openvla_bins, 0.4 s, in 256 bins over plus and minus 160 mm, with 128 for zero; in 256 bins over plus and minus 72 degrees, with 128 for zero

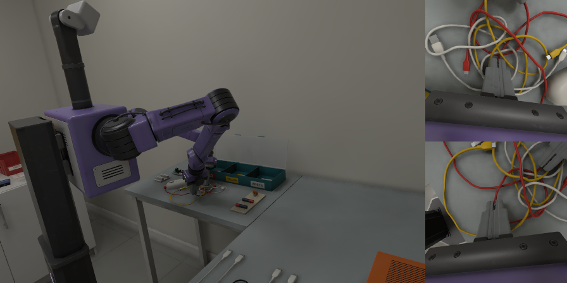R -84 217 1289, -12 78 62, 86 -23 46, 2. L -36 196 1390, -4 98 -17, -94 2 33, 1. Base. Camera 573, -12 -96 -26

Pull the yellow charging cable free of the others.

128 128 128 128 128 128 0 129 129 130 128 128 128 29 128 128 128
